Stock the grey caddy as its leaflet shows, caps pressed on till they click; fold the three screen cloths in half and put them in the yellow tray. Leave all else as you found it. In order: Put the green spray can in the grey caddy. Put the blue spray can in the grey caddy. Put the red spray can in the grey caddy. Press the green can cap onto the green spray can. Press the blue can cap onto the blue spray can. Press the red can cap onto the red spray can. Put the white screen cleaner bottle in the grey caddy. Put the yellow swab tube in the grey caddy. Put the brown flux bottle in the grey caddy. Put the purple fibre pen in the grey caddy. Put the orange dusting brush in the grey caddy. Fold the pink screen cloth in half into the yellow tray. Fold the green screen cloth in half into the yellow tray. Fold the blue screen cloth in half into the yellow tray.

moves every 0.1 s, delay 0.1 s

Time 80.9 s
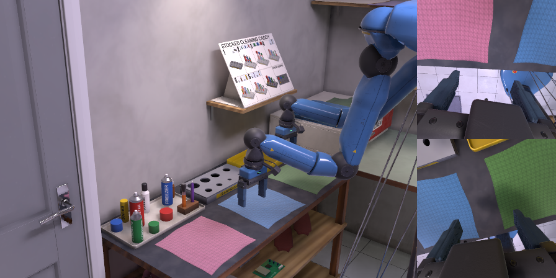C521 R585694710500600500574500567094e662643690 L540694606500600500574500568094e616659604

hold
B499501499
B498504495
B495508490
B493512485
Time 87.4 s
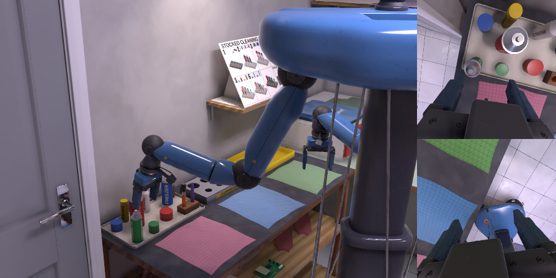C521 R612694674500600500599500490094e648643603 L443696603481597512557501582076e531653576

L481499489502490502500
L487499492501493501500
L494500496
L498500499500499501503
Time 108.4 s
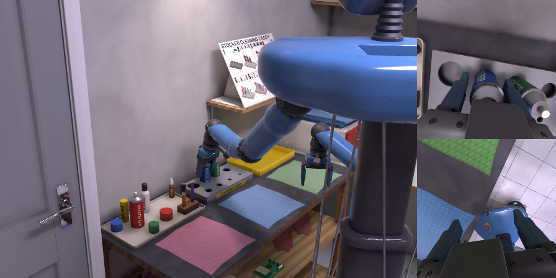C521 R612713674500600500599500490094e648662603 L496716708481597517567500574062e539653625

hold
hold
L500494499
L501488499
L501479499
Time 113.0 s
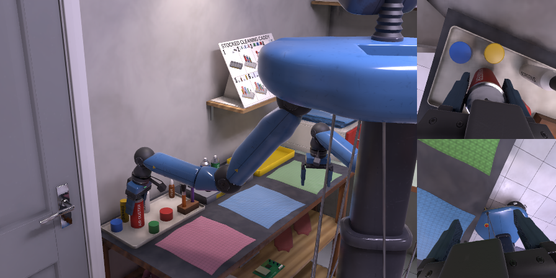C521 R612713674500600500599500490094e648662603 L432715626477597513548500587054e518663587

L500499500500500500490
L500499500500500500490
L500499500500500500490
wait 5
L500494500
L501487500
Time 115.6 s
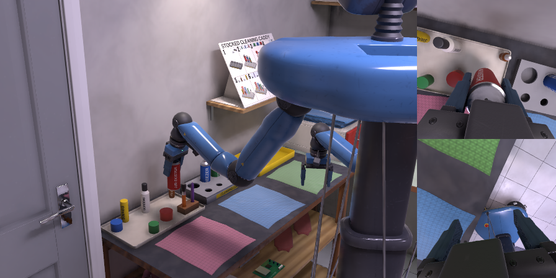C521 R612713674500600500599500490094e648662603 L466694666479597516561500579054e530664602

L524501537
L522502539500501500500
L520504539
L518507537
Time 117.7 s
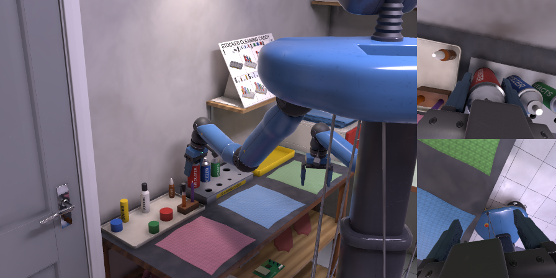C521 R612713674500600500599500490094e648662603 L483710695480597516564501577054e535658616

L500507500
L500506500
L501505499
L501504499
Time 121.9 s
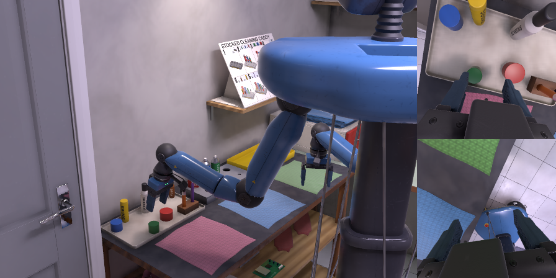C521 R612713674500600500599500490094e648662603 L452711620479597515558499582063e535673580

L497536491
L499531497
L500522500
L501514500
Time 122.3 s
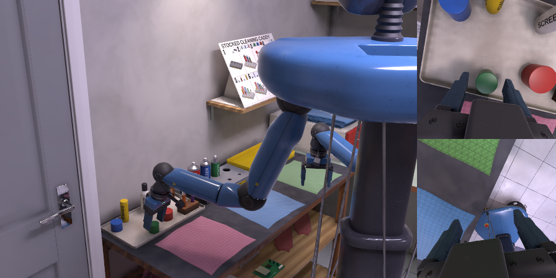C521 R612713674500600500599500490094e648662603 L450726616479597515558499582063e537674577

L501506500
hold
hold
L500500500500499500460
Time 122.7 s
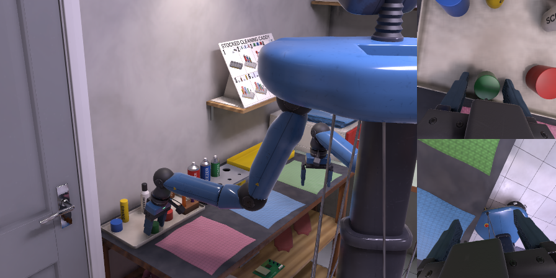C521 R612713674500600500599500490094e648662603 L450730616479597515558500582063e537674577

L500500500500499500460
L500500500500500500460
hold
L500499500500500500460
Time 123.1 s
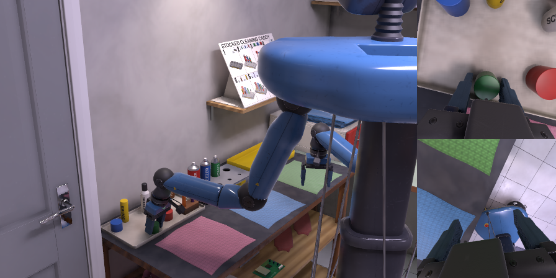C521 R612713674500600500599500490094e648662603 L450730616479597515557500582041e537674577

L500499500500500500490
L500499500500500500490
L500500500500500500490
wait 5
L501494501
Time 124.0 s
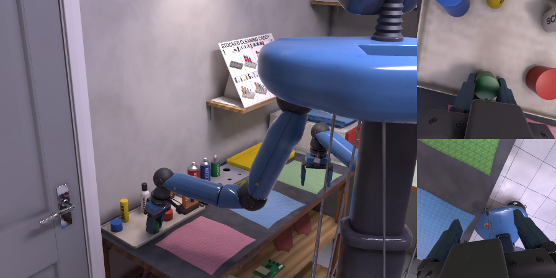C521 R612713674500600500599500490094e648662603 L450730616479597515557500582039e537674577

L501488502
L500479503
L500471505
L501464508
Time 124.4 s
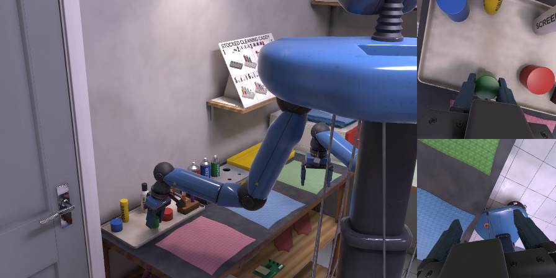C521 R612713674500600500599500490094e648662603 L450723617479597515557500582039e537674578

L502461512500501500500
L505463520500502500500
L509468528500503500500
L512474533500504500500
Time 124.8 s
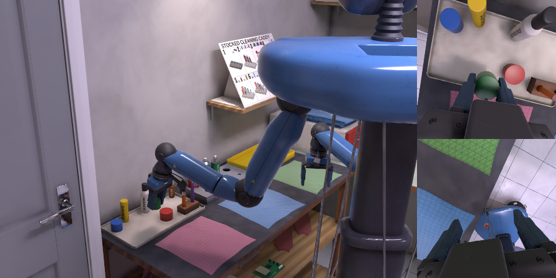C521 R612713674500600500599500490094e648662603 L452707624479596515559500581039e534672581

L513478537500504499500
L514481538500504499500
L515483539500504500500
L516485539500504500500
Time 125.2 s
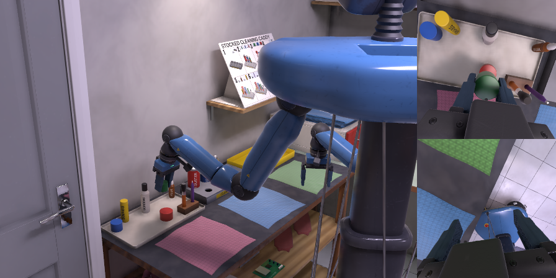C521 R612713674500600500599500490094e648662603 L458698640480597516564500577039e532670588

L518487538500504500500
L520490538501504500500
L523494538501504500500
L524497538500503500500
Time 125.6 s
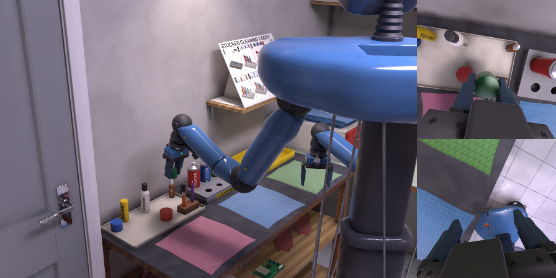C521 R612713674500600500599500490094e648662603 L467693657481597518568500573039e532667596

L524498537500503500500
L524498537500503500500
L525498537501503499500
L525499537501503499500
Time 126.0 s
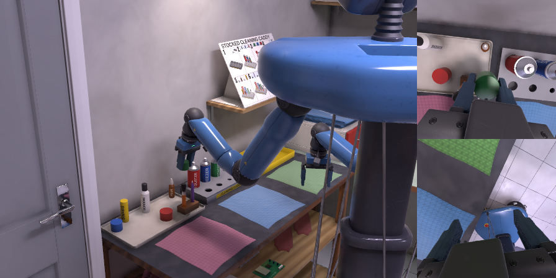C521 R612713674500600500599500490094e648662603 L478692674482597518571501570039e534665604

L525498537500503500500
L525498537500503500500
L525498537501503500500
L525499537501504500500
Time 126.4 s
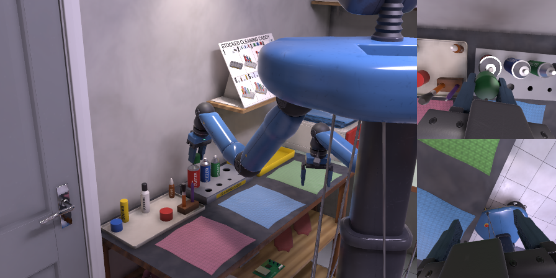C521 R612713674500600500599500490094e648662603 L489691690483597519574500567039e537661613

L525499537500504500500
L525498536500503500500
L524498536501503500500
L524500536501503500500
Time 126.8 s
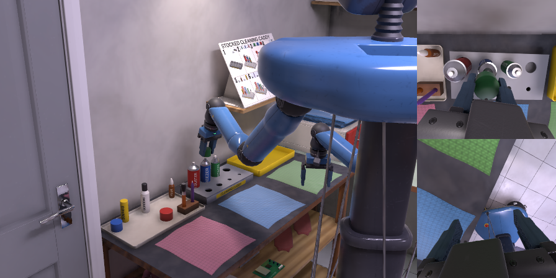C521 R612713674500600500599500490094e648662603 L500691707484597520578500563039e540655623

L523502533500503500500
L516510524
L509517513
L503517504
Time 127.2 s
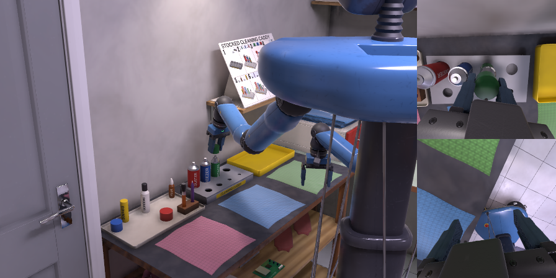C521 R613713674500600500599500490094e648662603 L508694719484597520580501561039e542647632

L500513500
L500511499
L500509499
hold
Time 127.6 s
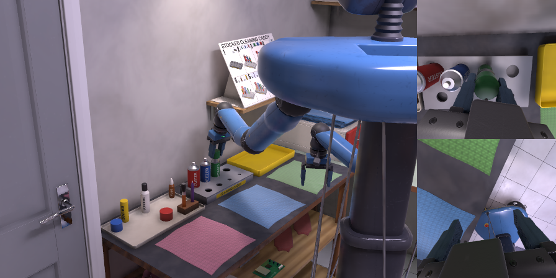C521 R612713674500600500599500490094e648662603 L509700720484597520580500560039e543647632

L500501500
hold
hold
hold
L500501500
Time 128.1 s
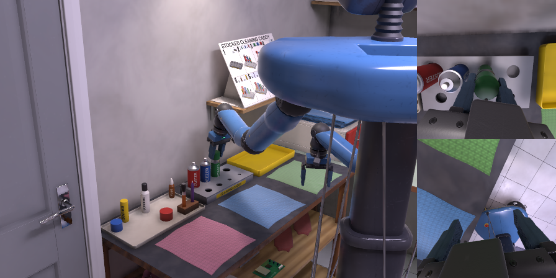C521 R612713674500600500599500490094e648662603 L509701720484597520580500560039e543647632

L500502500
L500503500
L500504500
L500505500
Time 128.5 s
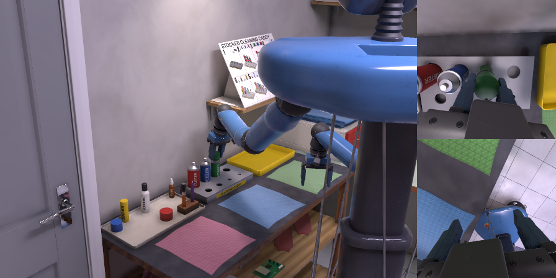C521 R612713674500600500599500490094e648662603 L509702720484597520580500560039e543647632

L500505500
L500505500
L500504499
L500505499
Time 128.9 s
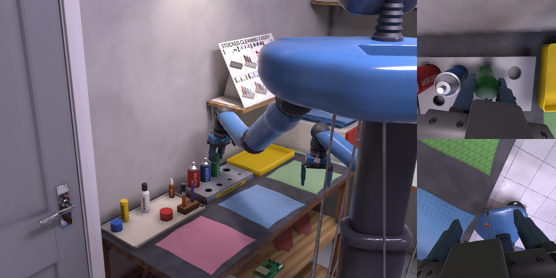C521 R612713674500600500599500490094e648662603 L509704720484597521580500560039e543647632

L500506499
L500507499
hold
hold
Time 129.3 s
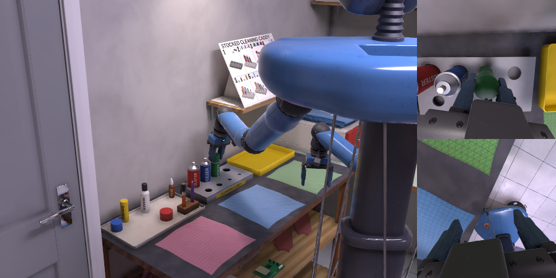C521 R613713674500600500599500490094e648662603 L509704720484596521580500560039e543647632

hold
L500505499
L500504500
L500502500
L500500499
L500497499
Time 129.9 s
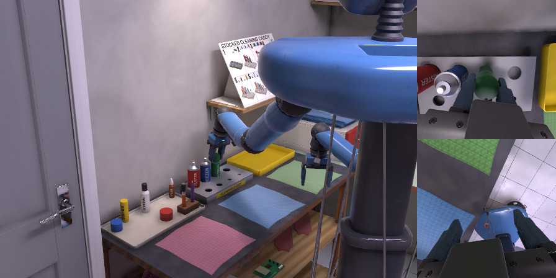C521 R612713674500600500599500490094e648662603 L509704720484597521580500560039e543647632

L500495500
L500495500
L500496499
hold
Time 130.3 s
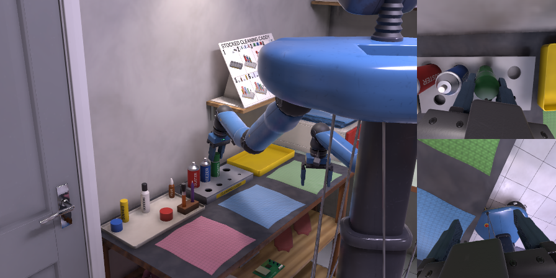C521 R612713674500600500599500490094e648662603 L509703720484597520580500560039e543647632

L500498500
hold
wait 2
L500501500
L500503500
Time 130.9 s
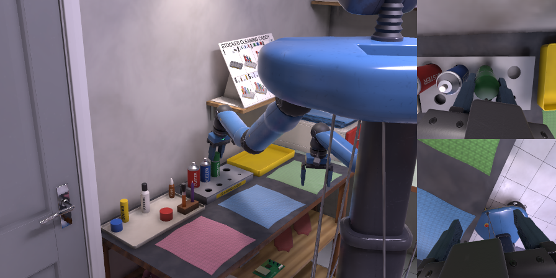C521 R612713674500600500599500490094e648662603 L509703720484597520580500560039e543647632

L500503499
L501503499500500500515
L500501500500500500510
L500500500
